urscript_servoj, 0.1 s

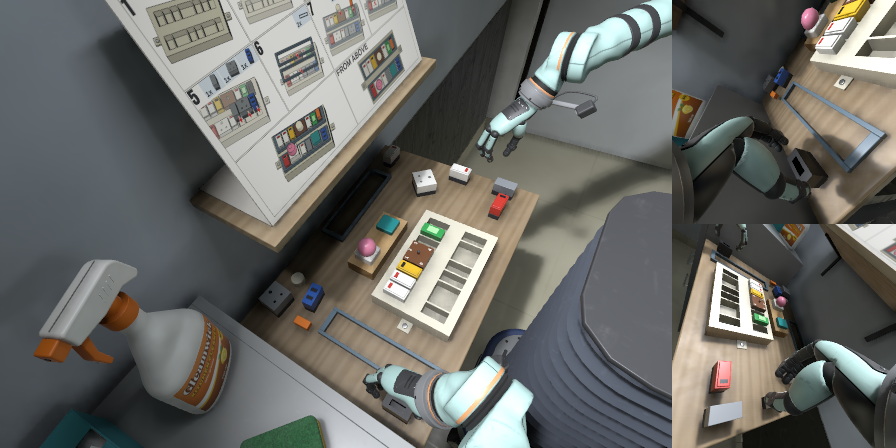R joints 23 69 -41 127 68 -57 30, 373 -208 123, 0 0 -100, 71 71 0, 22, tips 13 22 104, 18 57 106, 3 57 106. L joints 24 75 -67 132 27 -81 105, 328 301 55, 0 17 -98, -100 -1 0, 54, tips 13 -6 104, 18 -73 105, 3 -73 105. Torso joints 290. Base. Camera 269 408 671, 43 -44 -79, -82 -56 -14
servoj([0.4078, 1.2007, -0.7226, 2.2228, 1.1829, -0.9993, 0.5201]) # right
rq_move(184) # right
set_thumb([0.013, 0.022, 0.104]) # right
set_index([0.018, 0.057, 0.106]) # right
set_middle([0.003, 0.057, 0.106]) # right
servoj([0.4224, 1.3010, -1.1622, 2.3089, 0.4765, -1.4220, 1.8394]) # left
rq_move(83) # left
set_thumb([0.013, -0.006, 0.104]) # left
set_index([0.018, -0.073, 0.105]) # left
set_middle([0.003, -0.073, 0.105]) # left
set_torso([0.290])
set_base([0.000, 0.000, 0.0000])

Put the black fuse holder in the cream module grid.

rq_move(183) # right
set_thumb([0.012, 0.022, 0.105]) # right
set_index([0.018, 0.058, 0.106]) # right
servoj([0.4046, 1.2733, -1.1664, 2.2727, 0.4497, -1.4169, 1.8505]) # left
set_thumb([0.013, -0.005, 0.104]) # left
